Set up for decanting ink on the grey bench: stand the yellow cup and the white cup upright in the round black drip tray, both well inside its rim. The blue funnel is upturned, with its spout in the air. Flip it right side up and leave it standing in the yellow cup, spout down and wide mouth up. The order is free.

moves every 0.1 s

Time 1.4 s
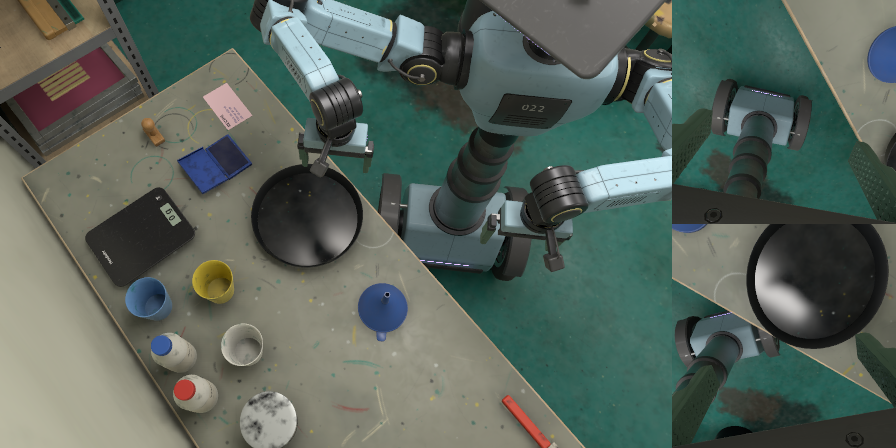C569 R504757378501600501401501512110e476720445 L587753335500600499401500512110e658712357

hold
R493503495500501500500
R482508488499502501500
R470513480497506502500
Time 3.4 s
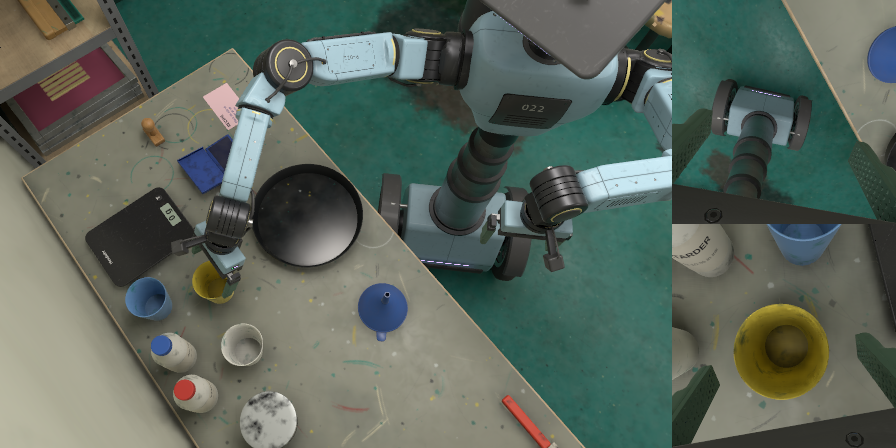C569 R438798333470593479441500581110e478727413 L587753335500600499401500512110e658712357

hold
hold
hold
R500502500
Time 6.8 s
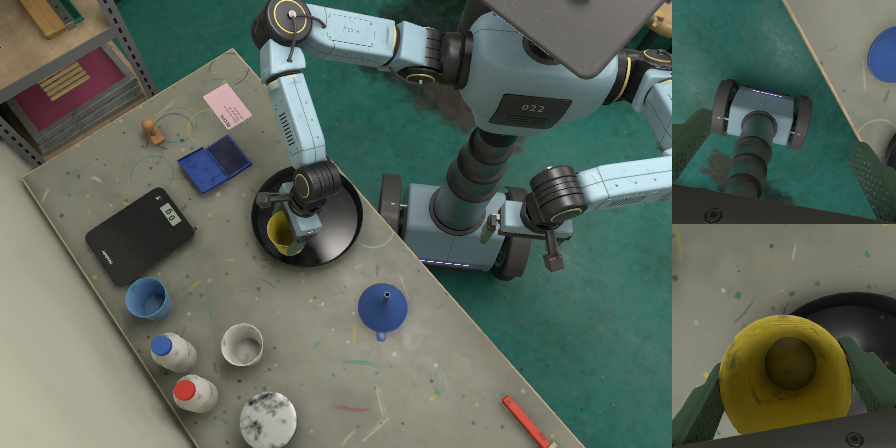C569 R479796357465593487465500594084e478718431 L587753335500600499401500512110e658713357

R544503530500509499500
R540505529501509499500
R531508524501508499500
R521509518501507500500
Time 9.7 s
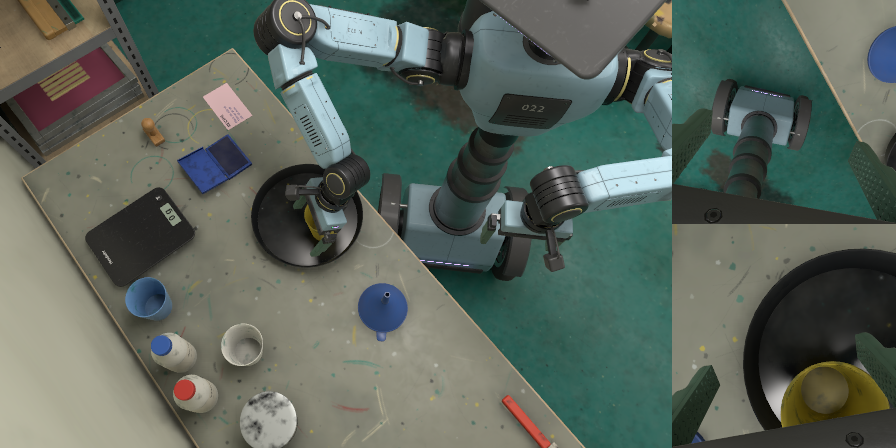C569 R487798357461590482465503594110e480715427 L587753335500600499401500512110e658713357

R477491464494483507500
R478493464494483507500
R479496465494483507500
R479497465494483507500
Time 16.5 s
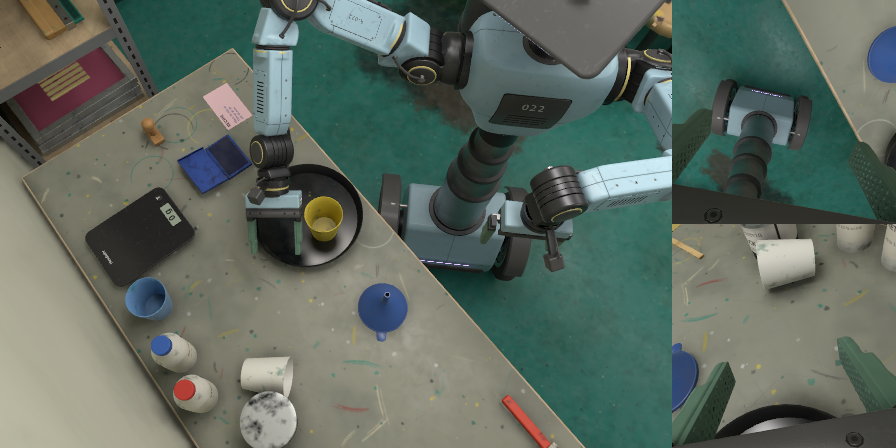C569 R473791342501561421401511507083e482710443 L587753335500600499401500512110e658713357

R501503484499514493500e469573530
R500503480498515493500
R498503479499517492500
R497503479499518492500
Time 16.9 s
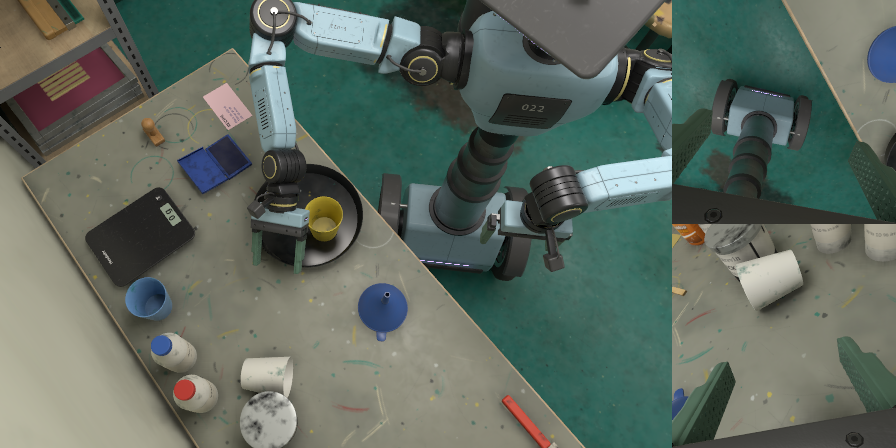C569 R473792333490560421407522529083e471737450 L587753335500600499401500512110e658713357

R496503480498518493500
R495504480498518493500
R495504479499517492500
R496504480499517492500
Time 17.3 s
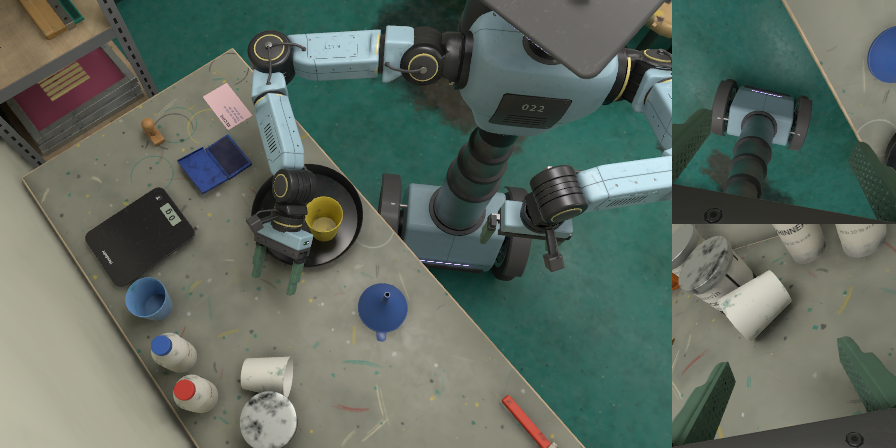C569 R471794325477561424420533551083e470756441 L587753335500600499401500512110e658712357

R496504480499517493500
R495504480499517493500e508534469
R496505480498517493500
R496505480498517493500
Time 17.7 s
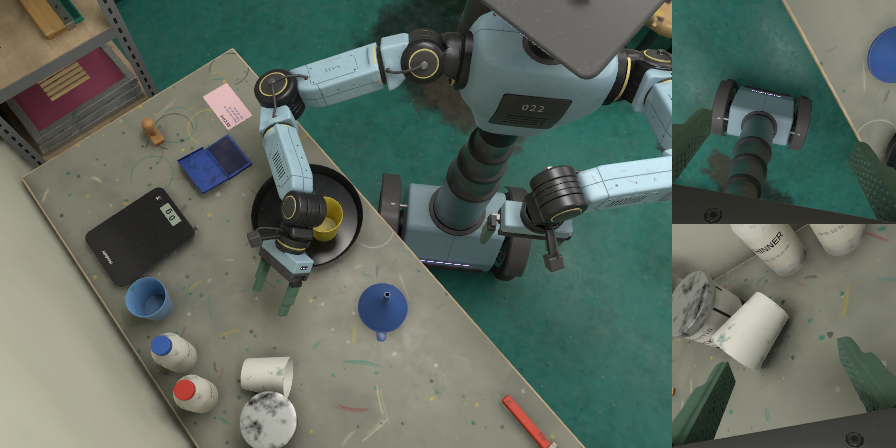C569 R469796316465562430440542568083e473772428 L587753335500600499401500512110e658713357

R495505480499517493500
R495505480499517492500
R495506480498517492500
R495506481498517493500
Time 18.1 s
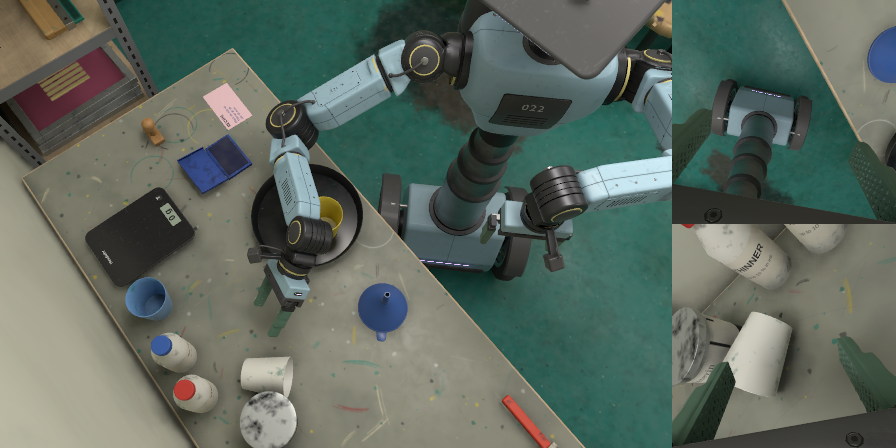C569 R467798307456566439464549580083e479781414 L587753335500600499401500512110e658713357

R495506481498517493500
R495506481499517493500
R495507481499517493500e516495470
R495507481498517493500e513487472
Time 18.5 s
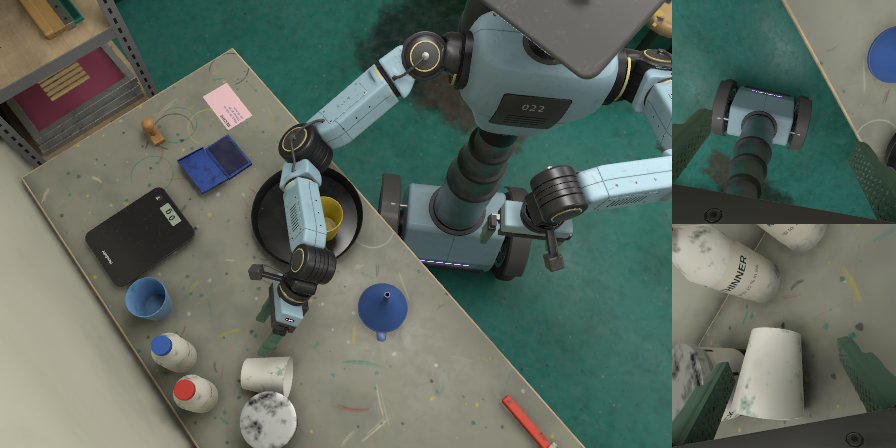C569 R465801299449571451491553585083e487782400 L587753335500600499401500512110e658712357

R495507482498516493500e513486473
R496508483498515493500e515487473
R497510484499512494500e515488477
R498511485499507497500e512489481
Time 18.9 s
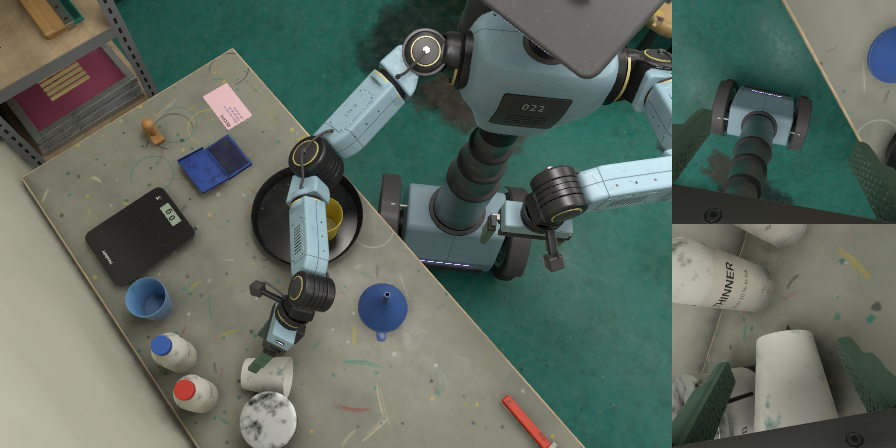C569 R463806292447575460513554583083e493776388 L587753335500600499401500512110e658712357

R499509490500503499500e508493488
hold
R500500499
hold
hold
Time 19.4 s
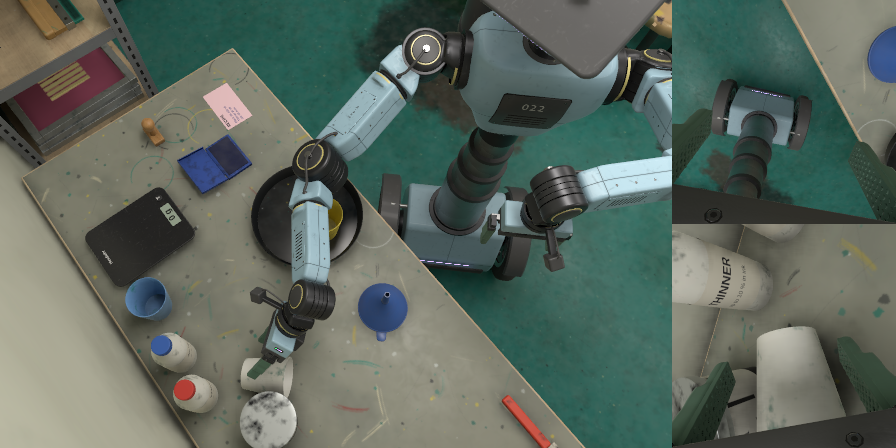C569 R463807290447575461515554583083e495774385 L587753335500600499401500512110e658713357

R500508495
R499519488e510496489
R499523485e513493486
R498518487e512492488
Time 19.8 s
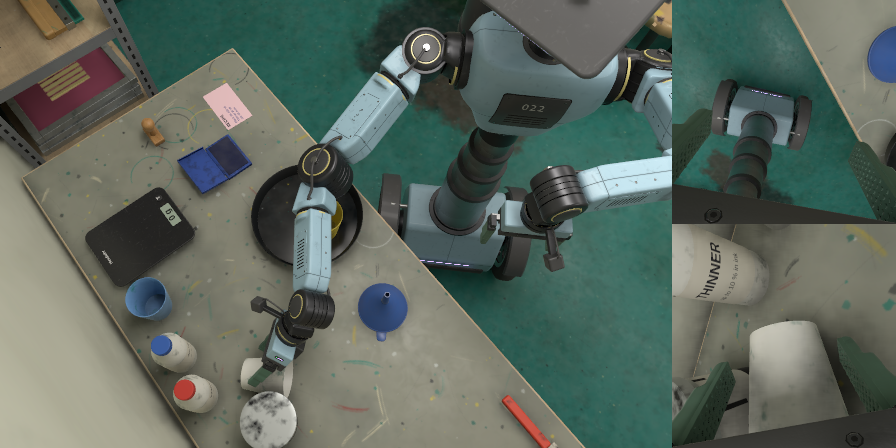C569 R463814286447575461515554583083e499773381 L587753335500600499401500512110e658712357

R500514490e512495488
R500512492499501500500e512497490
R501509494
R500504497500500500500
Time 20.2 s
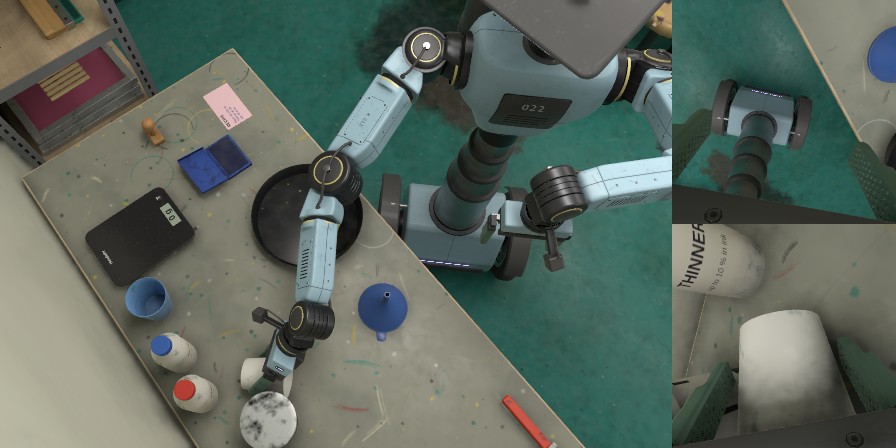C569 R463819282446575461516554583083e504771377 L587753335500600499401500512110e658712357

hold
hold
R500500500500500500486
hold
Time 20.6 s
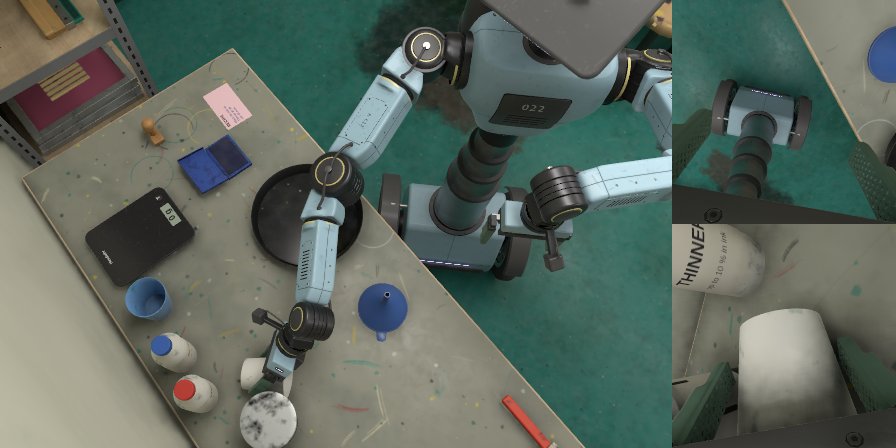C569 R463819282447575461515554583076e504771377 L587753335500600499401500512110e658713357

R500500500
hold
R500500500500500500495
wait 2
R500493505500500500508
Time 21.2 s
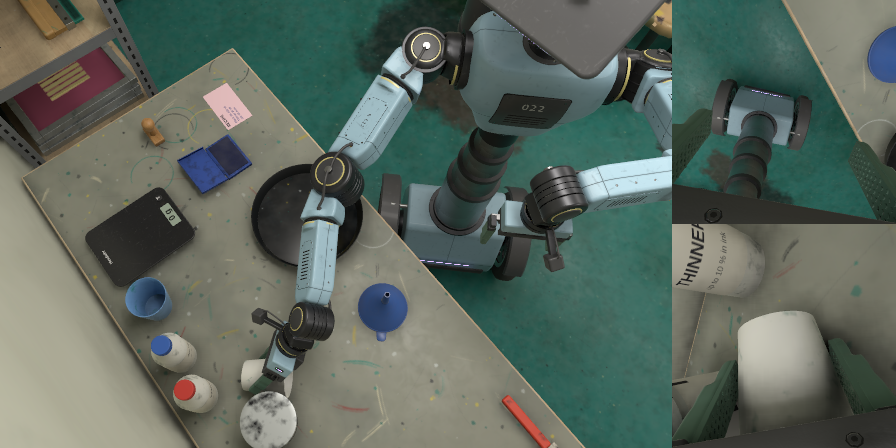C569 R463819282447575461515554583070e504771376 L587753335500600499401500512110e658713357

R500486511
R498480521500500499500
R499477529500500497500
R500475538500499492500
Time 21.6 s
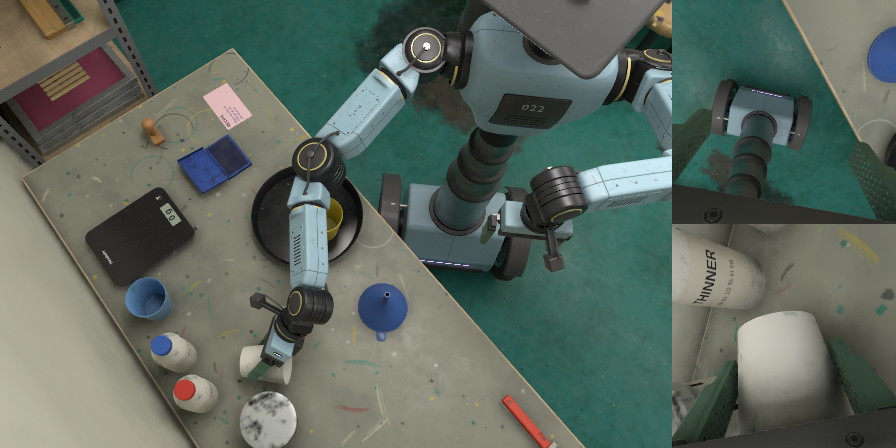C569 R462811290448576461516554583070e493770386 L587753335500600499401500512110e658713357

R501476544500499487500
R501480550501498483500
R502484551501498481500
R503489550501498480500
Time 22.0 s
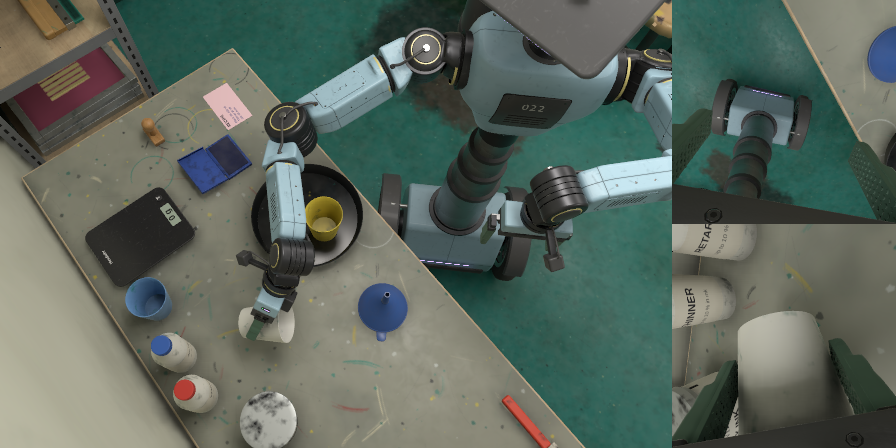C569 R463802310466585460525549583070e479766406 L587753335500600499401500512110e658713357

R503492549501498480500
R503495548501498480500
R504496547501498479500
R504498546500498479500
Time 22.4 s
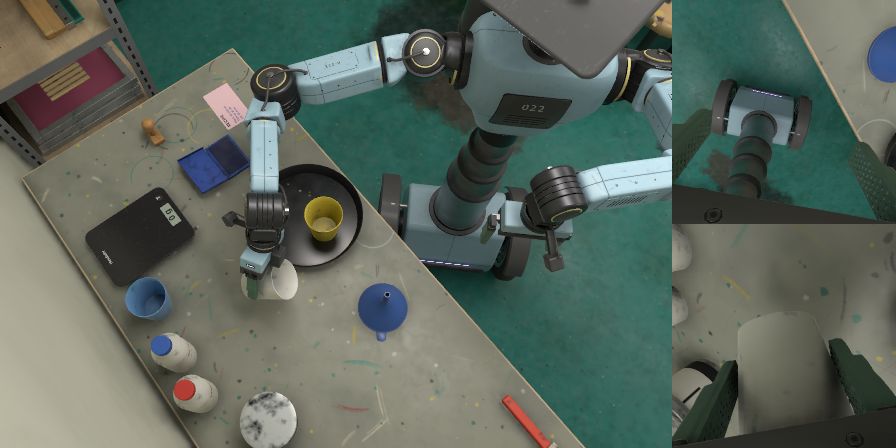C569 R465799331493591460535540585070e471761426 L587753335500600499401500512110e658713357

R504500545500498480500
R505501544500498480500
R505502543501498480500
R505504542501498480500
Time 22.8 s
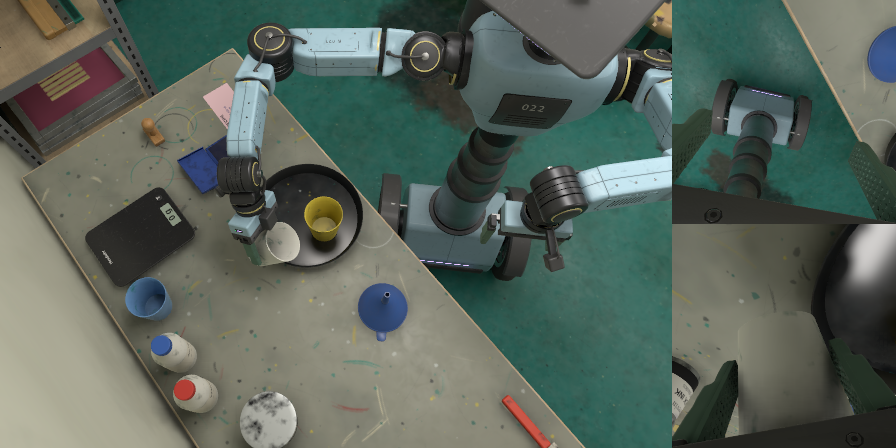C569 R467800350520590461543528586070e470751445 L587753335500600499401500512110e658713357

R505504541500498480500
R506505540500498480500
R506506539500498481500
R507508537500498481500
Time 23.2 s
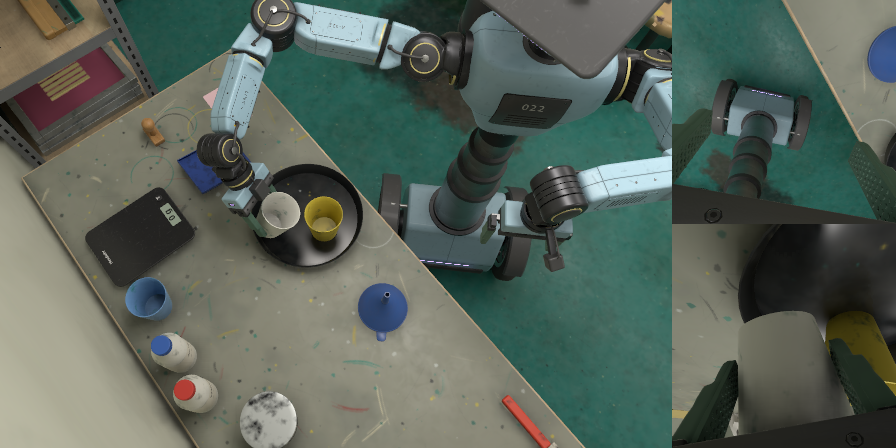C569 R469802367546581462546515587070e471742456 L587753335500600499401500512110e658713357

R507509535501498481500
R508509531501498481500
R508509526500499483500
R509510519500499488500
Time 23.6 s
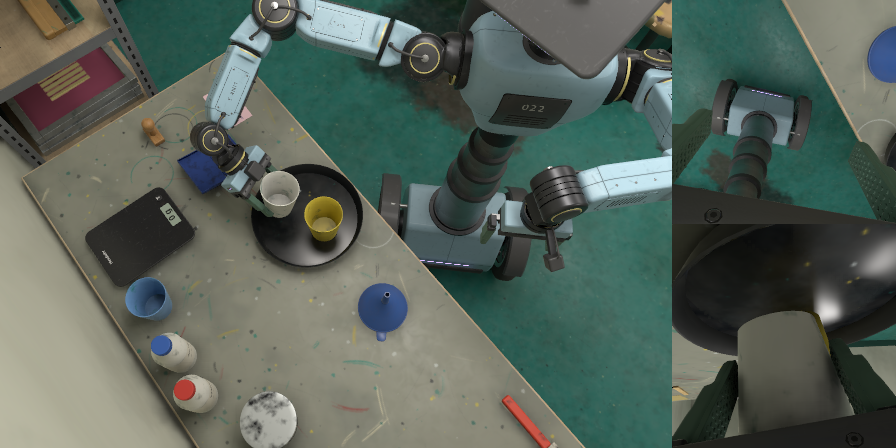C569 R473806380566565464547502588070e472741459 L587753335500600499401500512110e658713357

R508511513501499492500
R506507506501499496500
R502503502
hold
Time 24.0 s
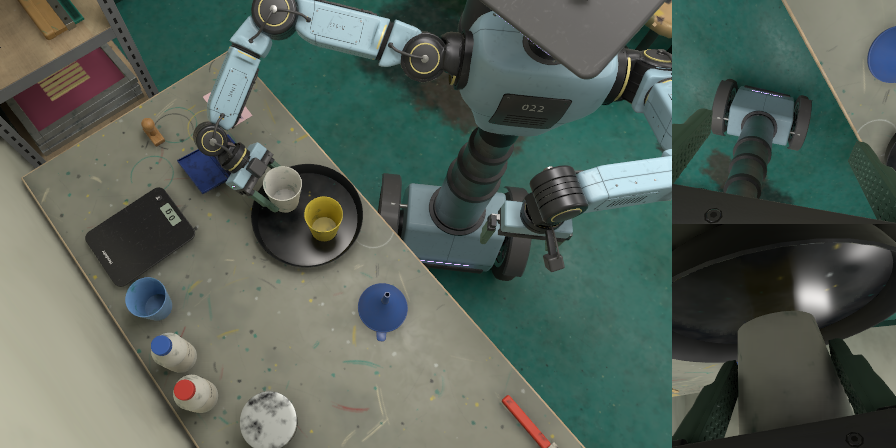C569 R475809384571561465546498589070e472742459 L587753335500600499401500512110e658713357

hold
R501510499
R501519499
R501521499
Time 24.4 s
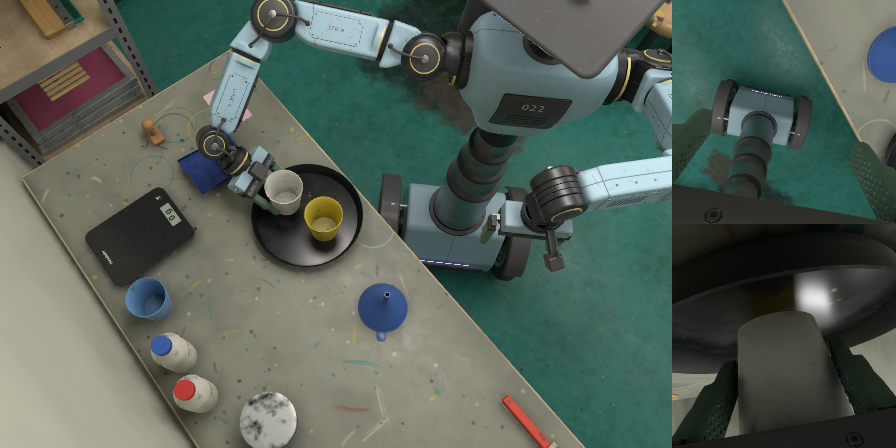C569 R475814383571561465546498589070e472743458 L587753335500600499401500512110e658713357

R500516500
R501512500
R501509500
R500506500
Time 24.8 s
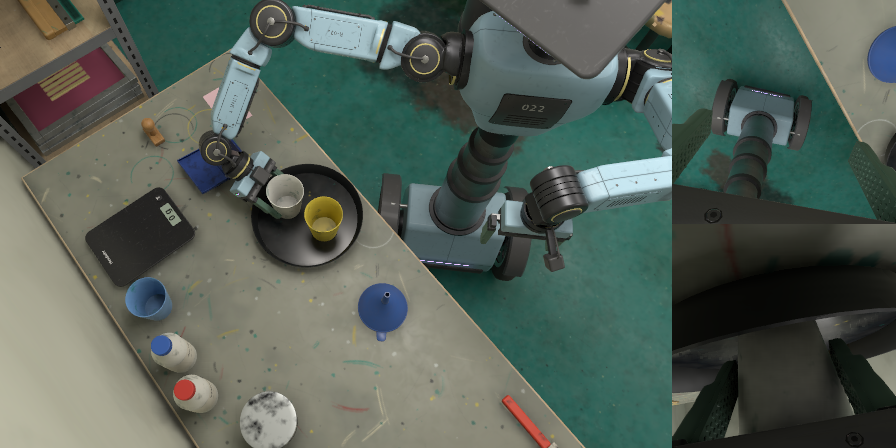C569 R476819383571561465546498589070e471745456 L587753335500600499401500512110e658713357

hold
hold
R500501500500500500540
hold
hold
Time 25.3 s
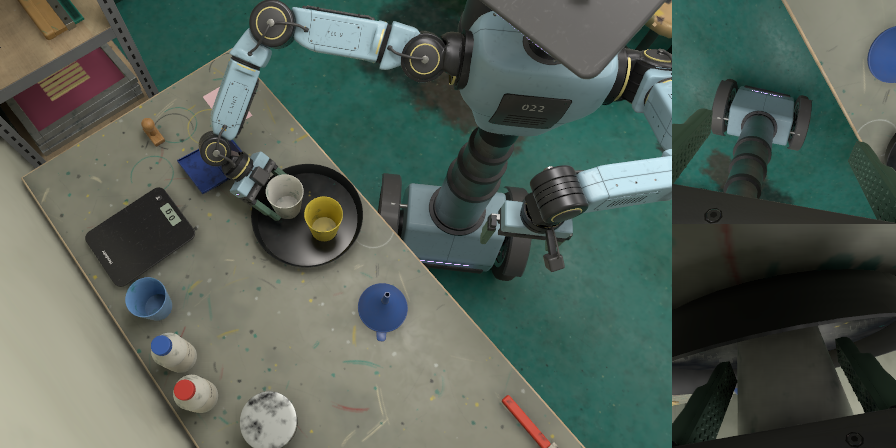C569 R475819383572560465546497589088e471746456 L587753335500600499401500512110e658713357

hold
hold
hold
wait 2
R500484499 L498491499
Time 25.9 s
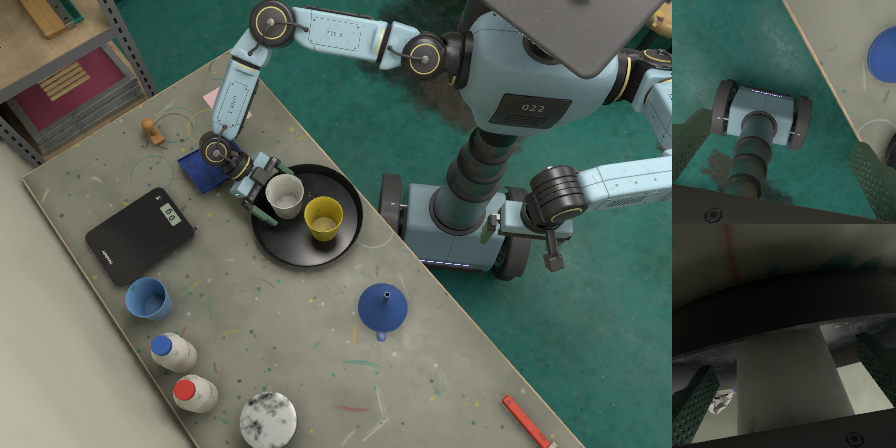C569 R476819383572560465546497589110e471746456 L587753335500600499401500512110e658713357

R500468499 L496484498501499500500
R501461499 L491487498504496503500
R503462498 L487496497507492506500
R504466496500500500500 L485505496509489507500
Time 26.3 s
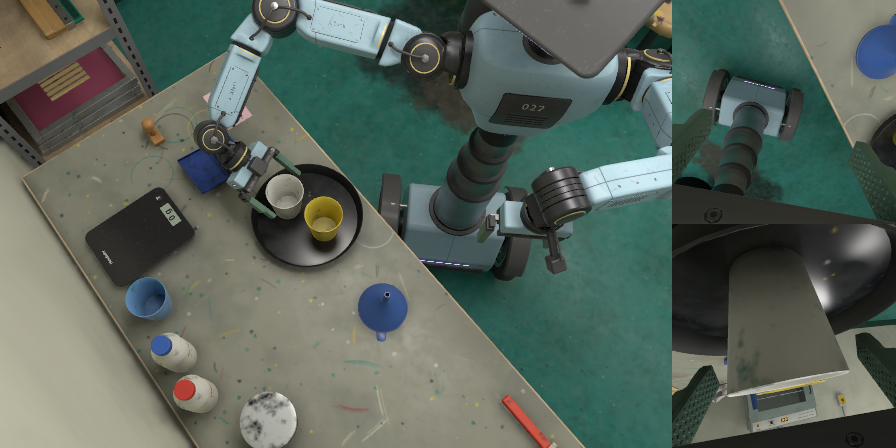C569 R476804383571561465546498589110e473740460 L584748334495600505400495505110e654713357

R503470496e503494508 L484509496511487508500
R503474497e502499507 L483513497511486508500
R502476497e502498505 L483514496511487508500
R503478497 L483516496511487509500
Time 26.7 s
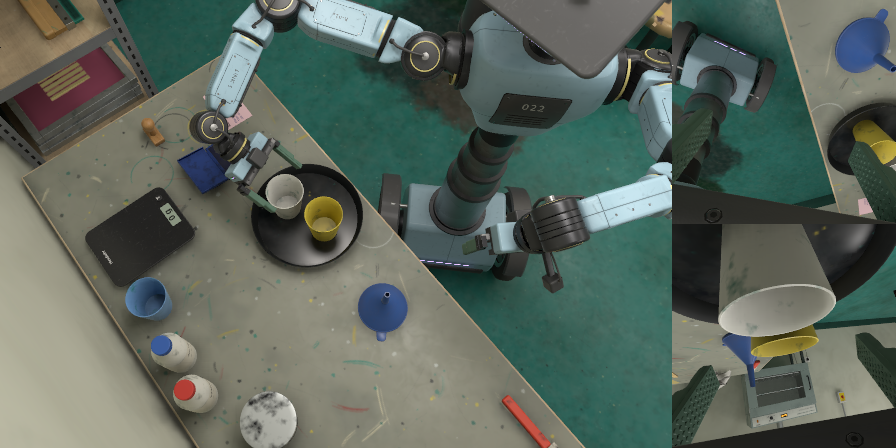C569 R477792381571561465546498589110e474739463 L576753333482596519402484484110e652719354

R503480497500500500496 L483517496511487509492
R503481497 L483518496511487508500
R503482497500500499491 L482519495511487508492
R503483496 L481520495512487509500
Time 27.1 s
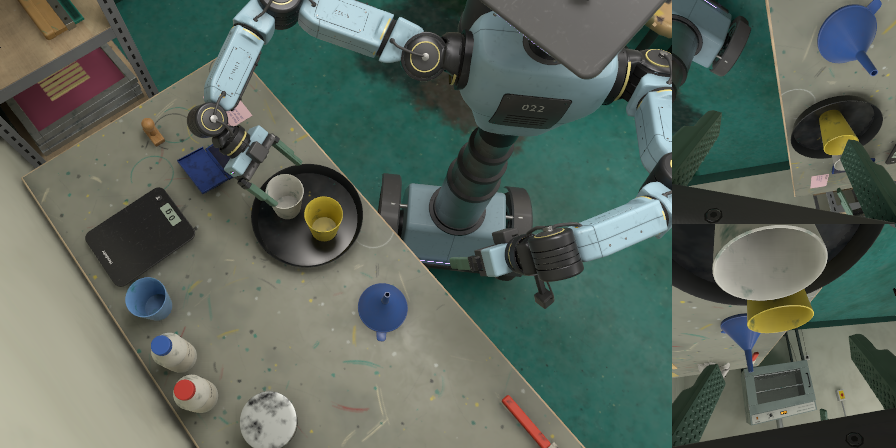C569 R479784380571561465546498589100e475737464 L569761331465589529410477463097e652728351

R503484496500500500494 L482520494511486509495
R503484497 L483520495511486508500
R503484497499500500494 L483521496511487508495
R503485497 L482521495511487509500
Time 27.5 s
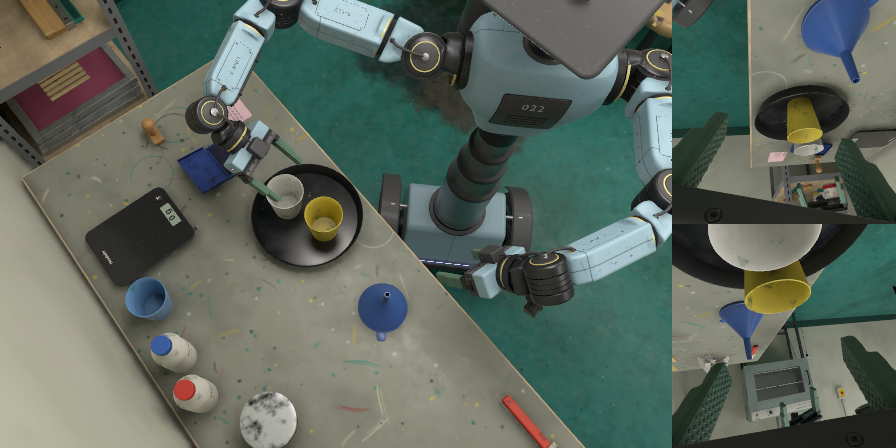C569 R480777379571561465546498589088e475736464 L561770329448578535423475442087e653738348

R503486497500500499493 L482521494511487509495
R503486497 L483521494511487508500
R503487497500500500494 L483522494511487508494
R503488497 L482522494511487509500
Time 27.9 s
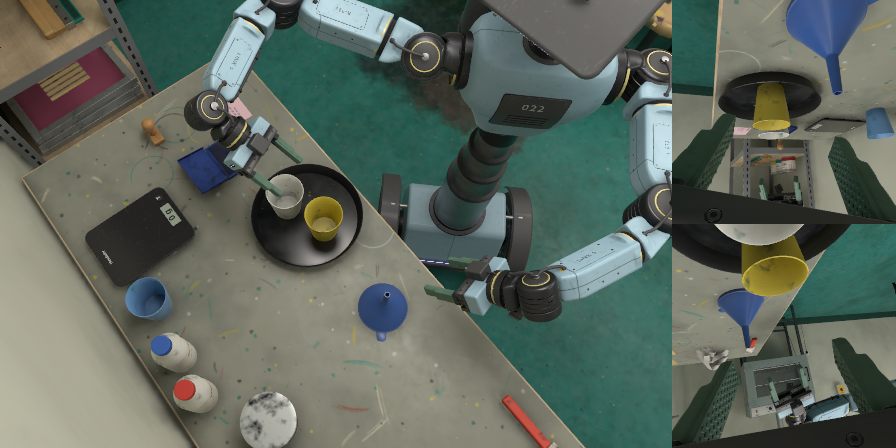C569 R481771377571561465546498589075e475736464 L554779326432565535439478424076e654749347

R503488496500500500493 L482522493511487509494
R503488496 L483521493511487508500e500524501
R502489497500500500492 L483522494511486508496e500524501
R502490498 L483521494511486508500e501525503
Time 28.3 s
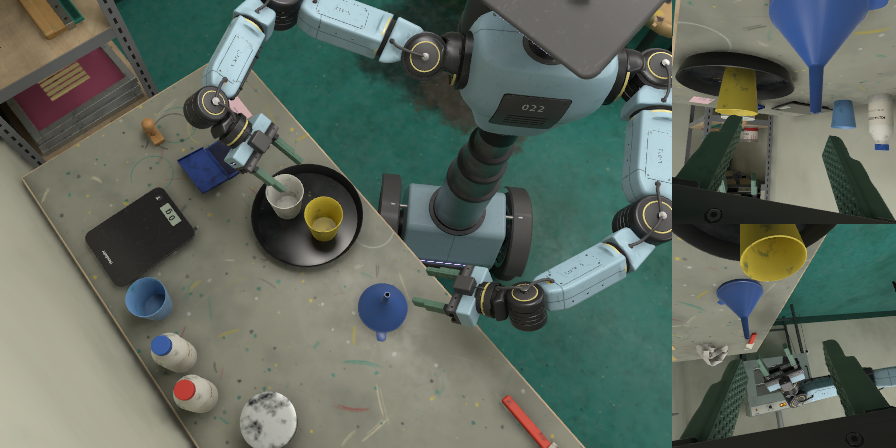C569 R482766376571561465546498589060e474736463 L546788323419550530458485411066e654760347

R502490498500500500491 L484521494511487508500
R502491497 L485520494511488508500
R502492497 L486519494510488508500
R502494498 L487517495507491506500
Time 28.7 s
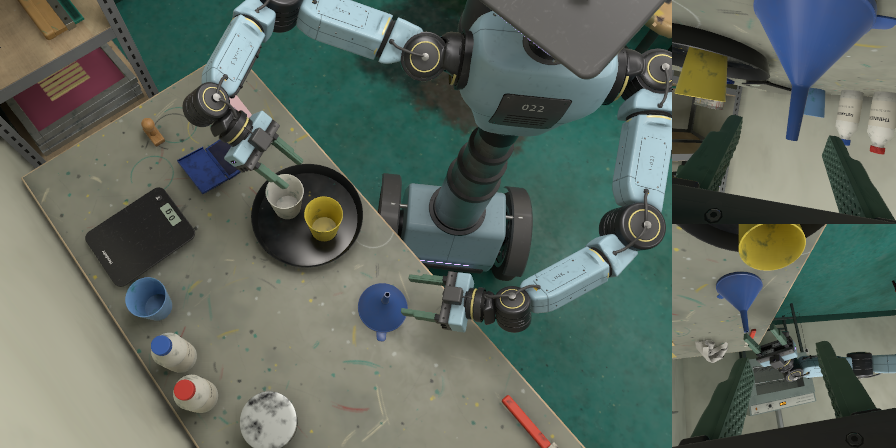C569 R483762375571561465546498589051e474736462 L540797321409535521476497403066e653772349

R502495499 L488514497504494504500
L492508499
L498503500501499500500
hold
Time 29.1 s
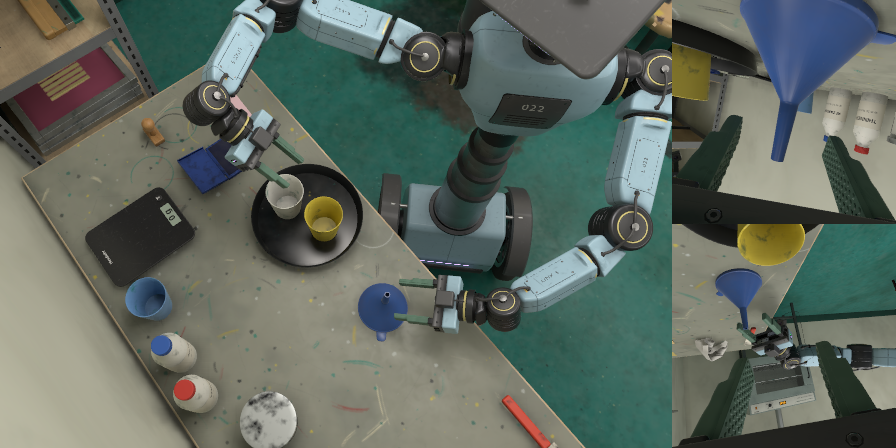C569 R484761375571561465546498589051e474736462 L536801320407531517482500402066e650776351

hold
L490500501
L481501502
L478503503
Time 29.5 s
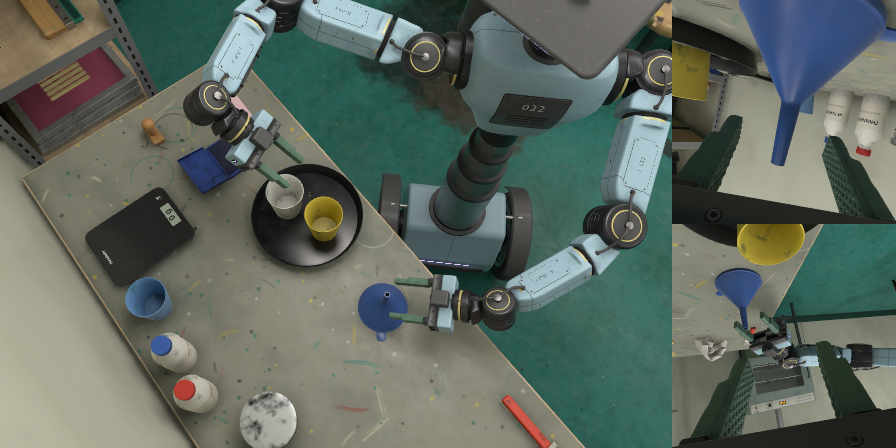C569 R484761375571561465546498589051e474736462 L532801321407531518481500402066e646776352

L482504502
L485504502
L487504502
L492502502
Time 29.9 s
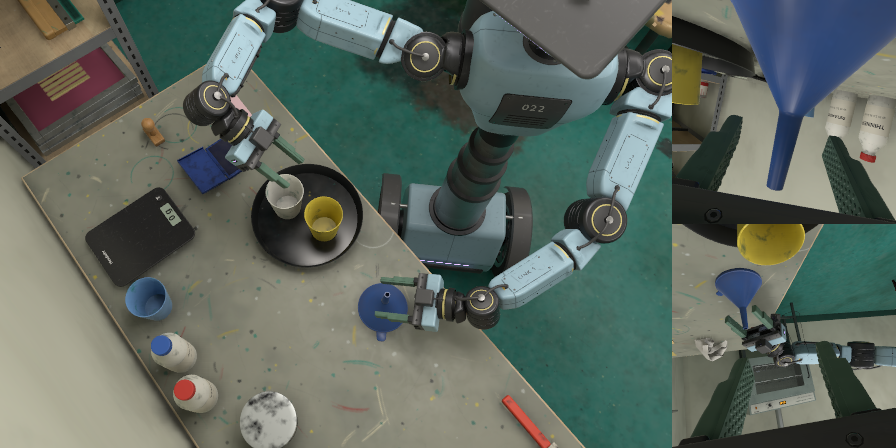C569 R484761375571561465546498589051e474736462 L526803322407531518481500402066e637776356

L497500501
hold
hold
L500500500500500500460
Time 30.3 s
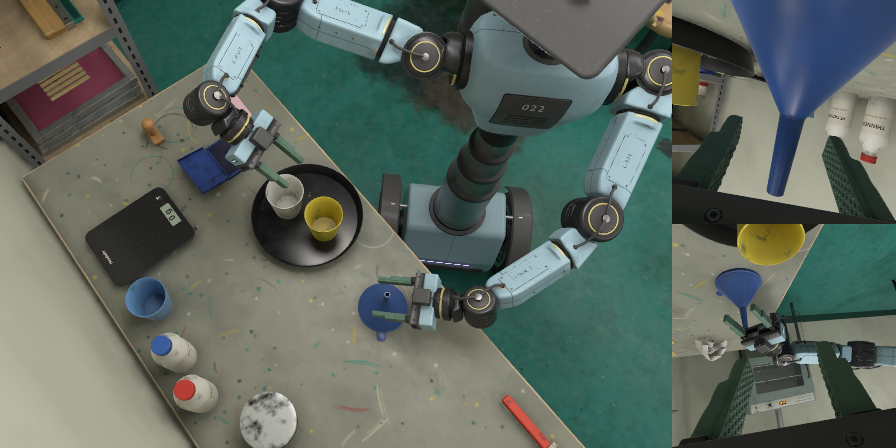C569 R484761375571561465546498589051e474736462 L525803322407531518482500402066e636776356

L500500500500500500460
L500500499500500500460
L500500500500500500460
hold
